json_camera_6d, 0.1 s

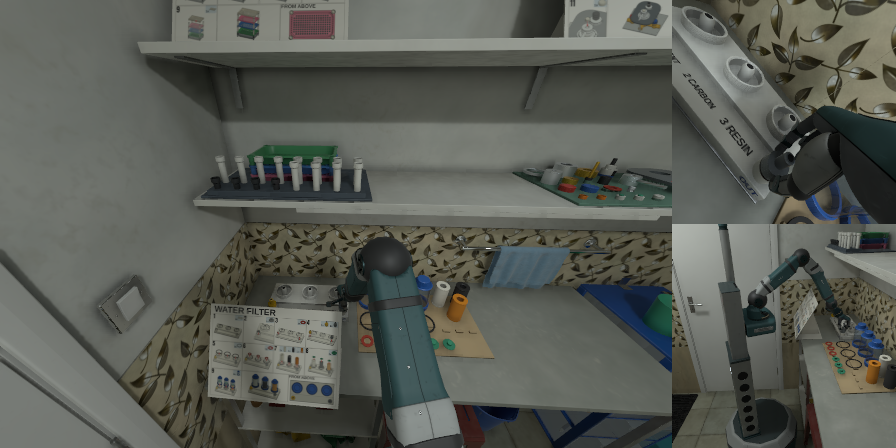R 28 346 950, 0 86 50, -16 -50 85, 16, tips 7 25 124, 21 67 125, 7 45 70. Base. Camera 847, 0 -86 -50
{"arm": {"position": [0.028, 0.346, 0.950], "rotation": [-0.988, 0.078, -0.135, -0.156, -0.496, 0.854], "gripper": 0.016, "thumb": [0.007, 0.025, 0.124], "index": [0.021, 0.067, 0.125], "middle": [0.007, 0.045, 0.070]}, "base": [0.000, 0.000, 0.000]}

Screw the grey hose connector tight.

{"arm": {"position": [0.028, 0.345, 0.949], "rotation": [-0.988, 0.077, -0.133, -0.154, -0.498, 0.853], "gripper": 0.003, "thumb": [0.016, 0.029, 0.123], "index": [0.015, 0.064, 0.124], "middle": [0.007, 0.045, 0.070]}, "base": [0.000, 0.000, 0.000]}
